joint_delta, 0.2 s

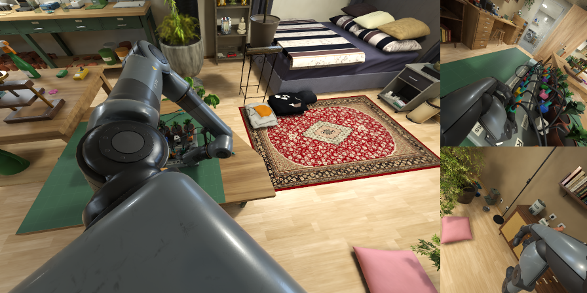R joints 135 94 -131 121 -90 106 -40, 390 -341 297, -1 0 -100, -20 -98 0, 28, tips 17 16 108, 27 77 109, 6 44 75, -13 40 67. L joints 72 73 -118 108 -105 97 85, 263 437 62, 11 88 -47, 97 1 25, 0, tips 13 -36 105, 25 -54 107, 6 -45 64, -14 -42 57. Torso joints 618. Base. Head 43 54. Camera 101 47 623, 43 40 -81, 68 -73 0

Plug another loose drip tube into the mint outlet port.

R500494502497505501501501t500500500i500500500m500500500r500500500 L485482500485499484503500t509474485i498522481m500500500r500500500 T498 B500500500
